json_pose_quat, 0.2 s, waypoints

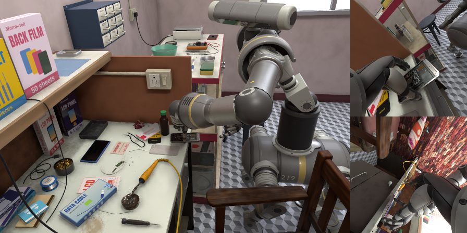R 385 225 787, 94 15 -31, -16 99 0, 56, tips 12 -7 104, 13 85 105, 5 37 62, -8 34 55, -18 33 50. L 531 250 770, 0 -2 -100, -15 99 -2, 69, tips 12 0 105, 20 -81 106, 5 -83 105, -8 -33 55, -18 -33 49. Camera 370 1133 1386, 19 -84 -50, -98 -19 -6
{"right": {"position": [0.385, 0.225, 0.787], "rotation": [0.586, -0.065, 0.806, 0.048], "gripper": 0.056, "thumb": [0.012, -0.007, 0.104], "index": [0.013, 0.085, 0.105], "middle": [0.005, 0.037, 0.062], "ring": [-0.008, 0.034, 0.055], "little": [-0.018, 0.033, 0.050]}, "left": {"position": [0.531, 0.250, 0.770], "rotation": [0.003, 0.077, -0.997, 0.009], "gripper": 0.069, "thumb": [0.012, 0.000, 0.105], "index": [0.020, -0.081, 0.106], "middle": [0.005, -0.083, 0.105], "ring": [-0.008, -0.033, 0.055], "little": [-0.018, -0.033, 0.049]}}

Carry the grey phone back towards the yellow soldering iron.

{"right": {"thumb": [0.013, -0.007, 0.104], "index": [0.013, 0.086, 0.105], "middle": [0.005, 0.037, 0.061]}, "left": {"position": [0.531, 0.250, 0.762], "rotation": [0.002, 0.077, -0.997, 0.009], "gripper": 0.074, "thumb": [0.012, 0.004, 0.104], "index": [0.020, -0.082, 0.105], "ring": [-0.009, -0.034, 0.055], "little": [-0.017, -0.033, 0.049]}}
